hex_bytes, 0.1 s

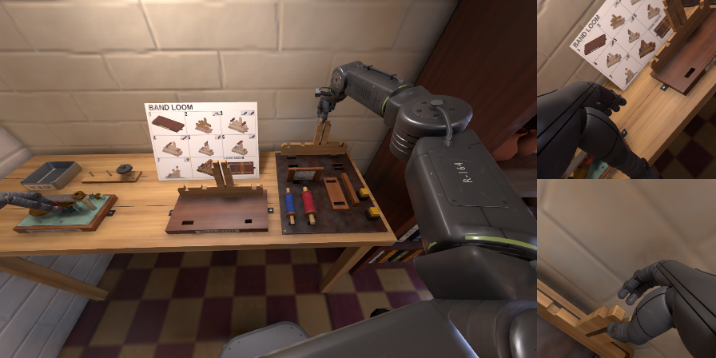R 215 342 670, 0 100 0, -3 0 100, 31, tips 13 17 105, 20 60 105, 5 61 105, -8 34 55, -18 33 49. L -453 305 163, 0 100 0, -18 0 -98, 81, tips 13 10 103, 18 -89 104, 3 -90 105, -11 -90 102, -24 -88 86. Base. Head -14 46. Camera 541, 0 72 70, 100 0 0

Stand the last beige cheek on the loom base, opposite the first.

8008068538008008009EB800800800800800800800800800800800800800800800800800800800800800000800800800800800800800800800800800800800800800800800800800800
